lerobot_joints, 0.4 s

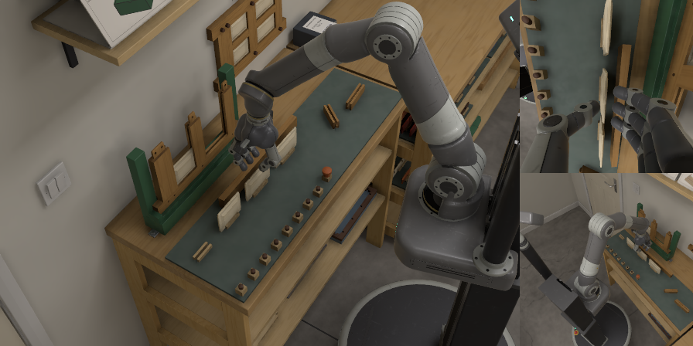R joints 7 23 3 111 -16 48 1, 581 -49 128, 9 -3 -100, 96 -27 10, 20, tips 0 -23 176, 30 20 178, 0 20 178, -30 20 178. Torso joints 778. Base. Camera 113 1133 1505, 24 -62 -75, -95 -31 -5
{"j1.pos": 7.4, "j2.pos": 22.7, "j3.pos": 3.1, "j4.pos": 111.0, "j5.pos": -16.0, "j6.pos": 47.7, "j7.pos": 0.9, "grip.pos": 13, "thumb_x.pos": 0.0, "thumb_y.pos": -23.0, "thumb_z.pos": 175.7, "index_x.pos": 30.3, "index_y.pos": 20.1, "index_z.pos": 177.8, "middle_x.pos": 0.0, "middle_y.pos": 20.4, "middle_z.pos": 178.3, "ring_x.pos": -30.3, "ring_y.pos": 20.4, "ring_z.pos": 178.2, "t1.pos": 778.4, "forward.pos": 0.0, "left.pos": 0.0, "turn_left.pos": 0.0}

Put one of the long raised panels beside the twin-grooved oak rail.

{"j1.pos": 7.6, "j2.pos": 24.7, "j3.pos": 3.1, "j4.pos": 112.1, "j5.pos": -14.8, "j6.pos": 43.4, "j7.pos": 2.0, "grip.pos": 13, "thumb_x.pos": 0.0, "thumb_y.pos": -23.1, "thumb_z.pos": 175.8, "index_x.pos": 30.3, "index_y.pos": 20.1, "index_z.pos": 177.8, "middle_x.pos": 0.0, "middle_y.pos": 20.5, "middle_z.pos": 178.3, "ring_x.pos": -30.3, "ring_y.pos": 21.0, "ring_z.pos": 178.2, "t1.pos": 778.4, "forward.pos": 0.0, "left.pos": 0.0, "turn_left.pos": 0.0}
